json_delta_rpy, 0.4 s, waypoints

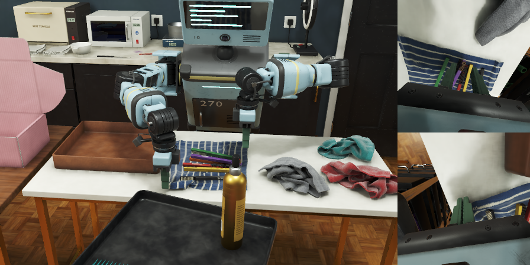R 674 -154 824, 1 1 -100, -100 0 -1, 2. L 513 87 902, 1 1 -100, 100 0 1, 33. Base. Camera 1674 38 1477, -90 -8 -43, -9 100 1

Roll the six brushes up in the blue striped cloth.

{"right": {"position": {"x": 0.0, "y": -0.1, "z": 0.2}, "grip": 0.22}, "left": {"position": {"x": 0.5, "y": -0.4, "z": 0.0}, "rotation": {"roll": 0.0, "pitch": 0.3, "yaw": 0.0}}, "base": {"forward": -0.5, "left": 0.4, "turn_left": 0.0}}
